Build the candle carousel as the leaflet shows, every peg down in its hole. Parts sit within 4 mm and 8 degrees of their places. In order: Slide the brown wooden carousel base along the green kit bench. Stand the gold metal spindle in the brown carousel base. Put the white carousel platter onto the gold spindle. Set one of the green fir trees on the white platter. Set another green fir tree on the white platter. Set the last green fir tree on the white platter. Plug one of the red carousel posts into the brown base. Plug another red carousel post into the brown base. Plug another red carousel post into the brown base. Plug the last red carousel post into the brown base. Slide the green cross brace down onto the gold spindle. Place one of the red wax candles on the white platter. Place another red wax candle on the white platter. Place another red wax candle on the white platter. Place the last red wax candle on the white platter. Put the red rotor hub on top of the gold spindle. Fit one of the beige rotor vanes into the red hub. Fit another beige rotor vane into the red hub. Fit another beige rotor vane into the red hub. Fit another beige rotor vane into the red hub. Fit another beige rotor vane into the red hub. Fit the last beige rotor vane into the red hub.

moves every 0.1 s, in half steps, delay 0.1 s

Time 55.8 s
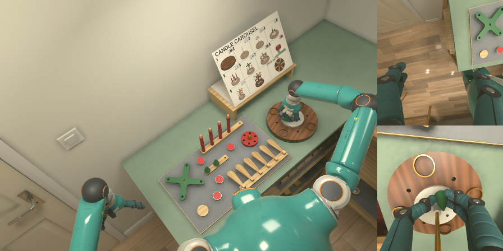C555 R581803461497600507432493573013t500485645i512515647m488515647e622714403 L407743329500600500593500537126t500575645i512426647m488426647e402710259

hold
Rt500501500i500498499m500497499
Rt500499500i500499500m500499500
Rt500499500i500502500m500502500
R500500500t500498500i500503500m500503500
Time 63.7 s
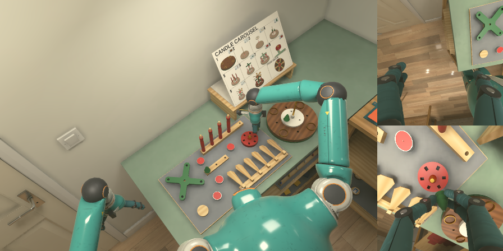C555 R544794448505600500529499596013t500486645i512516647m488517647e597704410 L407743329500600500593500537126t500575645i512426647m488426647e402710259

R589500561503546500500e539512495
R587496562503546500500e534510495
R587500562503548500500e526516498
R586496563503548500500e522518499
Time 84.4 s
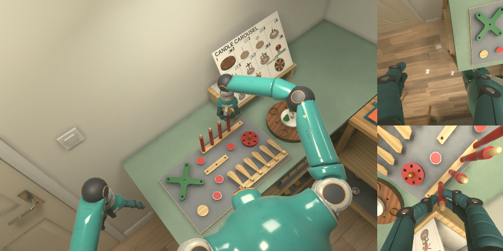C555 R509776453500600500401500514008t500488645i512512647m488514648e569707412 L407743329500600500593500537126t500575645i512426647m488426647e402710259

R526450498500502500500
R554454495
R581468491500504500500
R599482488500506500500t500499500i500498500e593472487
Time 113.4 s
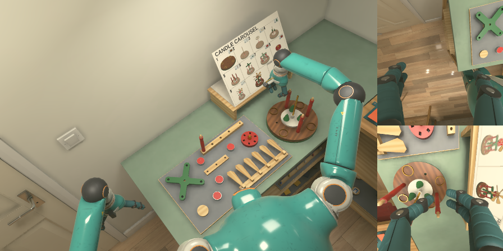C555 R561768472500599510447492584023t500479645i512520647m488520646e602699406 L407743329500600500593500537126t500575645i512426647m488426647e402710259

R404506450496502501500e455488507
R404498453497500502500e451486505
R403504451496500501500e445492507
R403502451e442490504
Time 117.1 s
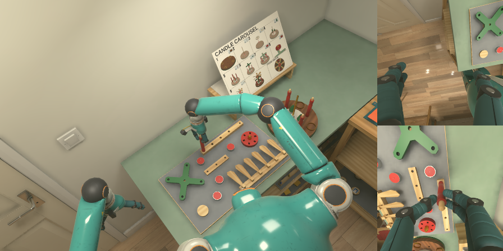C555 R475781428500600500447500585010t500486646i512513647m488513647e542706402 L407743329500600500593500537126t500575645i512426647m488426647e402711259

Rt500505498i500494499m500492498
Rt500507497i500493498
Rt500508497m500493498
Rt500510496i500494497
hold
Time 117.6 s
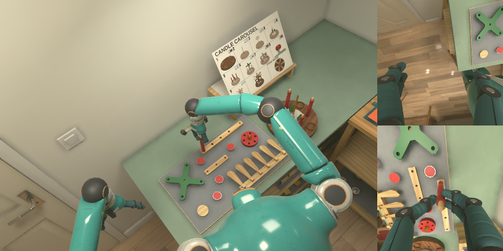C555 R475781428500600500447500585008t500486646i512511647m488511647e542706402 L407743329500600500593500537126t500575645i512426647m488426647e402711259

R500498500
R500486500
R500472500e501482492
R502458499
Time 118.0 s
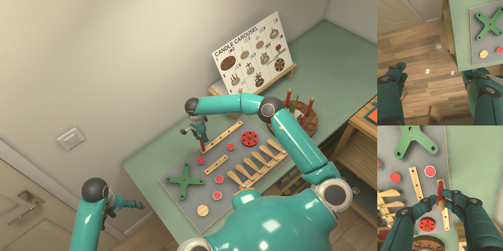C555 R475779428500600500447500585008t500486646i512511647m488512647e542705402 L407743329500600500593500537126t500575645i512426647m488426647e402711259

R507452502
R530456513
R556464520
R582478528e575466516
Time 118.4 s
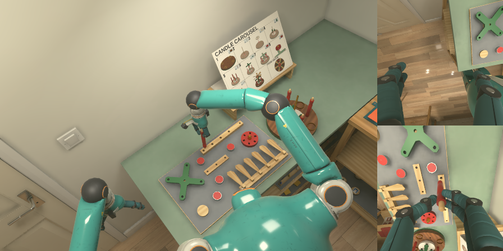C555 R481769430500600500447500585008t500487646i512511647m488512647e549699402 L407743329500600500593500537126t500575645i512426647m488426647e402711259

R597494535501500502500e586470518
R602504535
R602504535502500499500
R603506537502500499500
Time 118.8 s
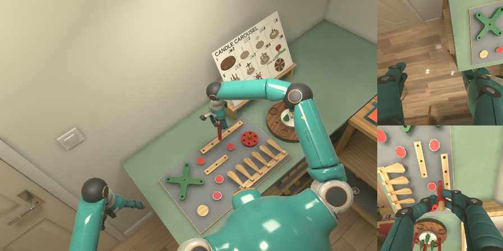C555 R502769438499600501447498585008t500487646i512511647m488512647e568695406 L407743329500600500593500537126t500575645i512426647m488426647e402711259

R602504538e584494504
R603504537e582494498
R601504534502500499500e578498496
R599506535e576504495
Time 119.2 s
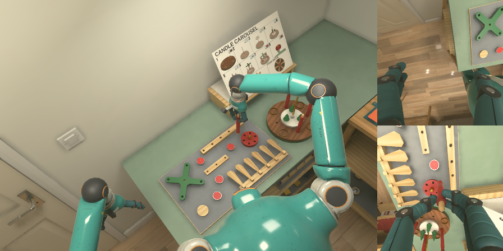C555 R524770446499600502447497585008t500487646i512511647m488512647e586694407 L407743329500600500593500537126t500575645i512426647m488426647e402710259

R601504537503500500500e577506492
R602502538e574508489
R603504537e569512488
R602504535e563514487
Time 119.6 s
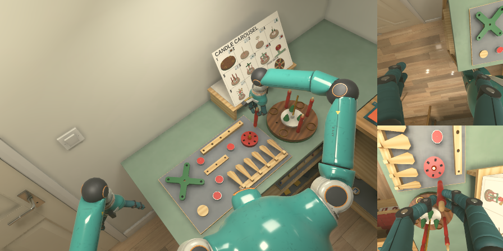C555 R546771453499600504447496585008t500487646i512511647m488512647e602696405 L407743329500600500593500537126t500575645i512426647m488426647e402710259

R599504535e561514484
R593506533502500499500e549512485
R580512530
R550518520
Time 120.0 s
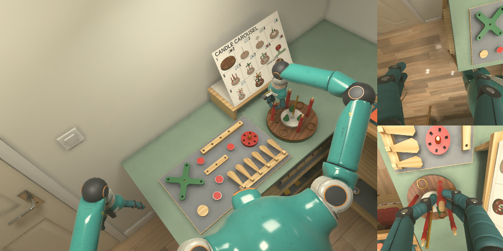C555 R566773461499600505447495585008t500487646i512511647m488512647e613699402 L407743329500600500593500537126t500575645i512426647m488426647e402710259

R523530507500500500500
R504520502
hold
hold
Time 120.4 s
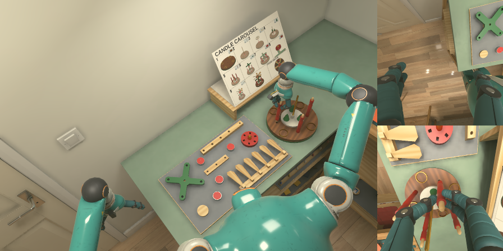C555 R569777462499600505447495585008t500487646i512511647m488512647e614701402 L407743329500600500593500537126t500575645i512426647m488426647e402710259

R500498500
R500500500
R500504500499500498500
R500510500498500497500
R500510500
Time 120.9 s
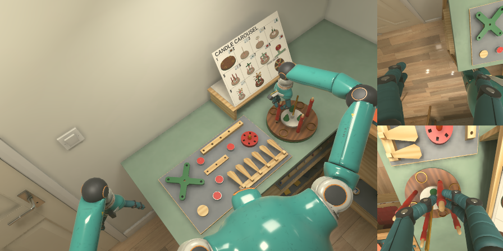C555 R569777461500600504447496585008t500487646i512511647m488512647e613701403 L407743329500600500593500537126t500575645i512426647m488426647e402710259

R500508500
R500508500
R500510500
R500514500
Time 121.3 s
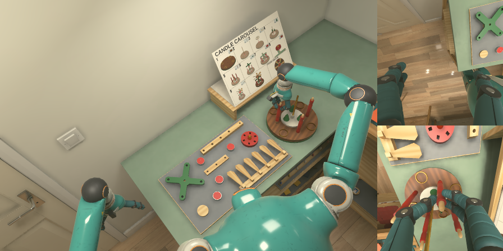C555 R569779462500600504447497585008t500487646i512511647m488512647e613702403 L407743329500600500593500537126t500575645i512426647m488426647e402710259

R498516501
R498518501
R500518500
R502512499
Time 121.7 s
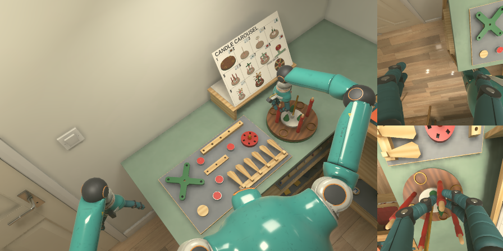C555 R569783462500600504447497585008t500487646i512511647m488512647e613703404 L407743329500600500593500537126t500575645i512426647m488426647e402710259

R500504500
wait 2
R500502500t500501500i500500501m500500499
Rt500499500i500499500m500499500
Rt500499500i500501500m500501500
Rt500498499i500502499m500502500
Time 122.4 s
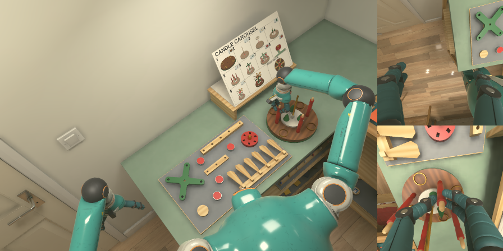C555 R569784462500600504447497585010t500485646i512512647m488513647e613704404 L407743329500600500593500537126t500575645i512426647m488426647e402710259

Rt500497500i500504500m500504500
Rt500492500i500509500m500509500
Rt500485500i500516500m500516500
Rt500479500i500522500m500521500
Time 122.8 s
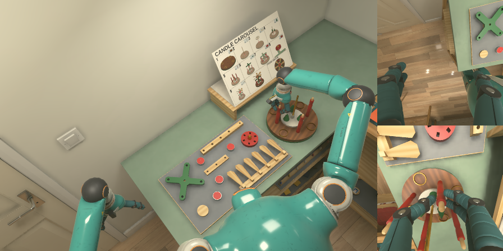C555 R569784462500600504447497585022t500480646i512518647m488519647e613704404 L407743329500600500593500537126t500575645i512426647m488426647e402710259

Rt500477500i500524500m500523500
Rt500484500m500517499
hold
Rm500504499
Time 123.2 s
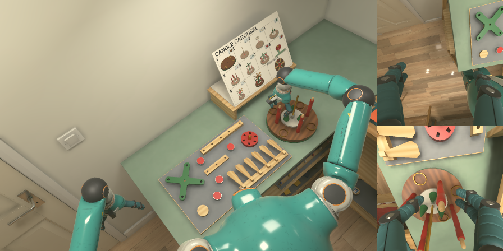C555 R569784462500600504447497585070t500456646i512542647m488542647e613704404 L407743329500600500593500537126t500575645i512426647m488426647e402710259

hold
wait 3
R500498500
hold
R500484500
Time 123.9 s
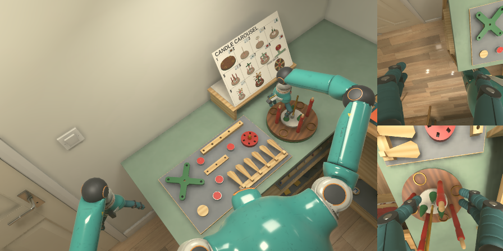C555 R569784462500600504447497585073t500454646i512544647m488545646e613704404 L407743329500600500593500537126t500575645i512426647m488426647e402710259

R500460500e500482493
R492440496e497474490
R478432487e493470488
R452448473
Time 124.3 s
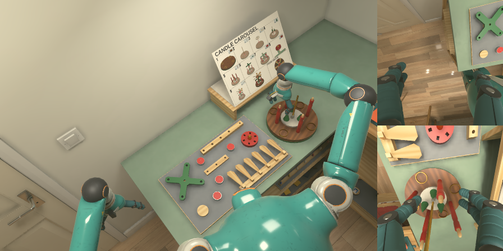C555 R568775461500600504447497585073t500454646i512544647m488545646e613699402 L407743329500600500593500537126t500575645i512426647m488426647e402711259

R426488456499498498500
R412520446
R406526446500498500500e455492514
R405526444498498501500e447488513
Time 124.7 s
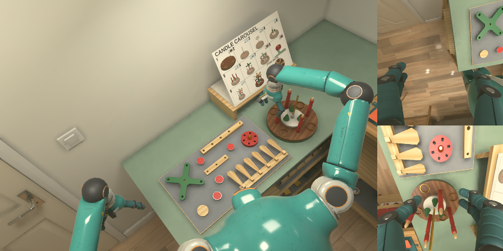C555 R552773452501600504446497584073t500454646i512544647m488545646e605696404 L407743329500600500593500537126t500575645i512426647m488426647e402710259

R406526443498498501500e440490513
R406526443498496501500e437494513
R408526444e434498512
R408530444e424502512
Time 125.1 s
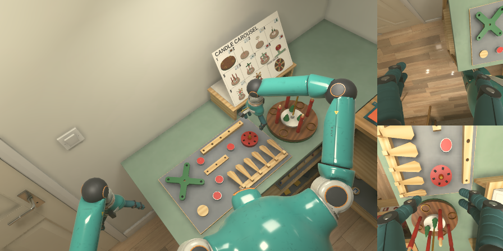C555 R531778439500600503444498583073t500454646i512544647m488545646e591694406 L407743329500600500593500537126t500575645i512426647m488426647e402710259

R406528446498498501500e423502508
R405524444e420504503
R408526444498498501500e418510502
R406526446e415512497
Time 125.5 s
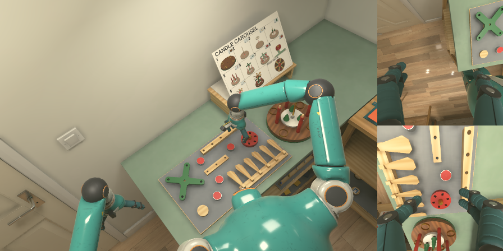C555 R511784428500600502444499583073t500454646i512544647m488545646e573695407 L407743329500600500593500537126t500575645i512426647m488426647e402710259

R406528446500496500500e412516494
R406524446e413518488
R408526444498498501500e414522485
R408526444498498501500e414526480
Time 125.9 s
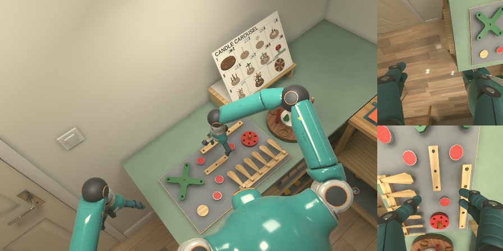C555 R491789416501600502442499581073t500454646i512544647m488545646e554699405 L407743329500600500593500537126t500575645i512426647m488426647e402710259

R408528444e415530474
R406524446500498503500e415532467
R405528444
R408526444500498500500
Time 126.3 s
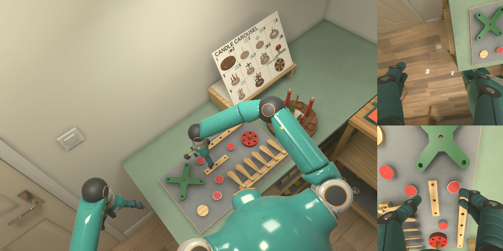C555 R471795404500600500441500581073t500454646i512544647m488545646e535707398 L407743329500600500593500537126t500575645i512426647m488426647e402710259

R412526446500496500500
R422522454
R441516465e450532460
R465510481e469516473
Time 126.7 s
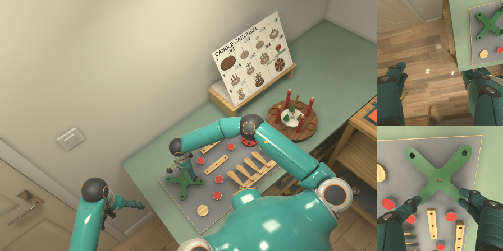C555 R453800393501600500439500579073t500454646i512544647m488545646e521717389 L407743329500600500593500537126t500575645i512426647m488426647e402710259

R485504494
R497500500
hold
hold
